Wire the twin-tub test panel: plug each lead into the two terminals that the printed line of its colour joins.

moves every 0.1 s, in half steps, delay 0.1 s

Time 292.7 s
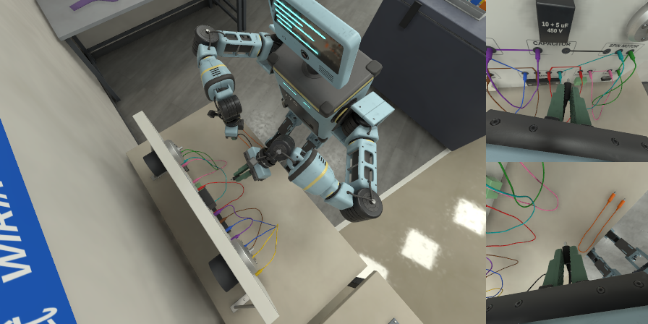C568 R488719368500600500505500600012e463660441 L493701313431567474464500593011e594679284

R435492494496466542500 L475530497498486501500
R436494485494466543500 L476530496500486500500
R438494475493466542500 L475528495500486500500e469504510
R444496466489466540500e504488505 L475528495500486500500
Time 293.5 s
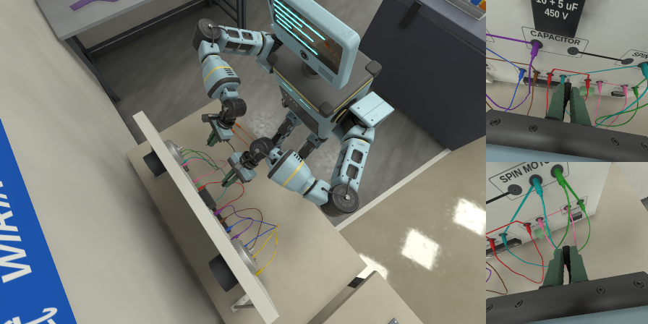C568 R462717357447580472453500588012e465655442 L481713311438567459445500584011e579683288

R449500438483474527500 L457520479500490500500
R454502453489484515500 L458514475
R462502469 L465506477
R477500485498500501500 L480502488
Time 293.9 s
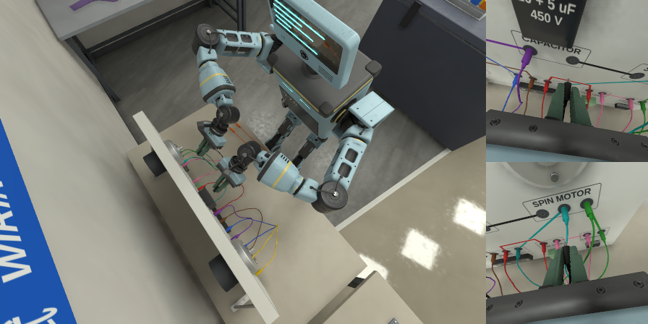C568 R452717346441567455440500580012e463659441 L472717306441567456440500580011e572686292

hold
hold
hold
hold
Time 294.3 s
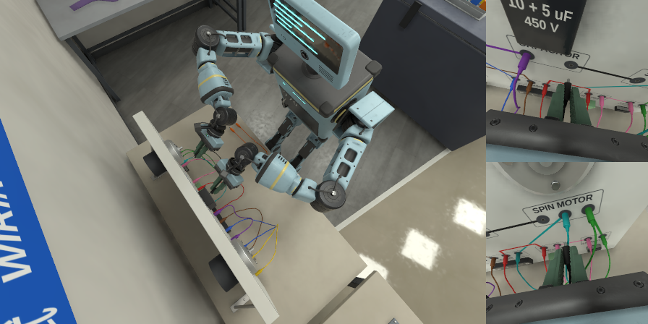C568 R450717344440567455440500580012e463660440 L471717305440567456440500580011e571686293

R500502500
hold
hold
hold
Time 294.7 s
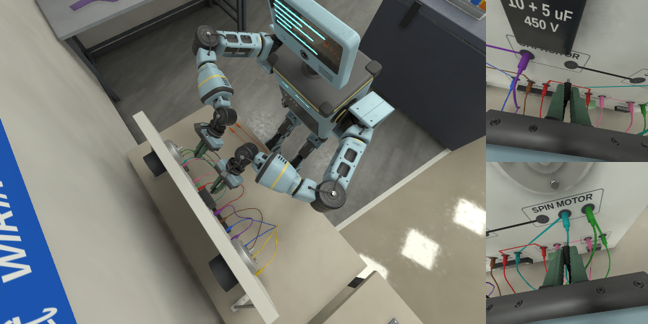C568 R450717344440567455440500580012e463660440 L471717305440567456440500580011e571686293

L485498489
L472498479
L474500480e486494509
L481500487
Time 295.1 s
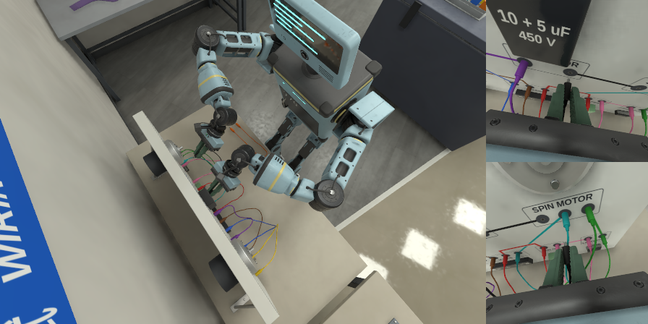C568 R450717344440567456440500580012e463660440 L467717302441567456440500580011e570686293

L485498489
L485502489
L483500486
L479500484
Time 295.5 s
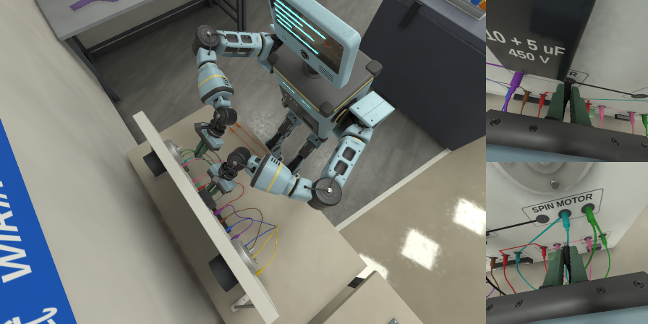C568 R451717345440567455440500580012e463660440 L464717300441568456440500580011e568686295

L482500484
L484500487498498504500
hold
hold
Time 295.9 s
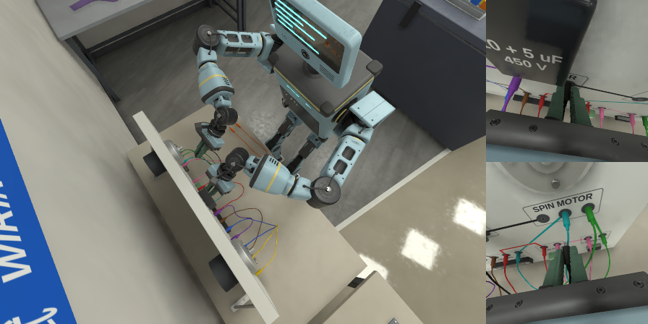C568 R451717345440567455440500580012e463660440 L463717300442568456440500580011e567686296

L495500494
L502500499
L503500500
hold
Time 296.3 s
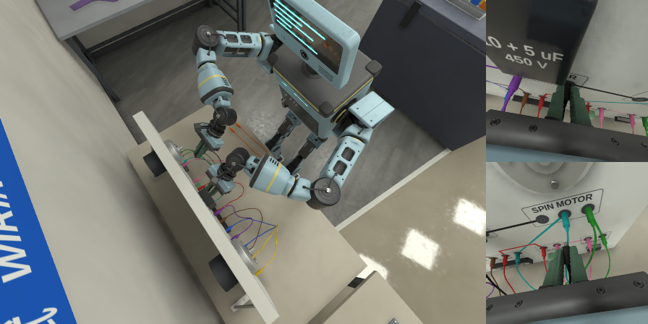C568 R450717344440567456440500580012e463660440 L463717300441567455440500580011e567686295

R501500502
hold
hold
hold
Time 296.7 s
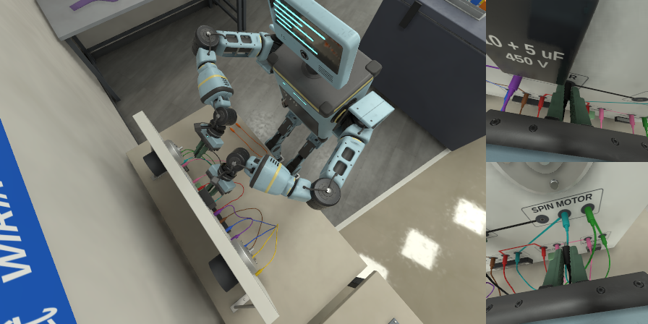C568 R450717344440567455440500580012e463660440 L463717300440567456440500580011e567686295

L503500500500500500519
hold
hold
hold
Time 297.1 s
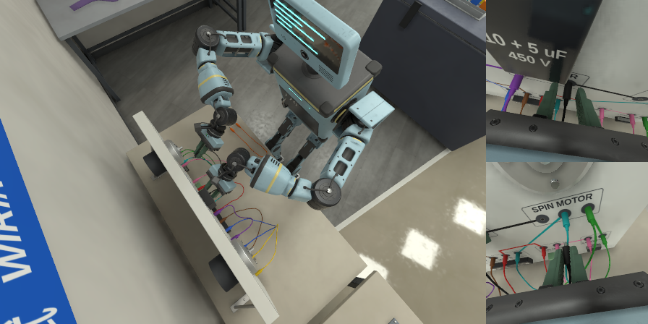C568 R450717344440567455440500580012e463660440 L464717300440567456440500580030e568686295

L508490506
L527474517
L552464519502500496500e529474484
L577466515505498491500e543470477
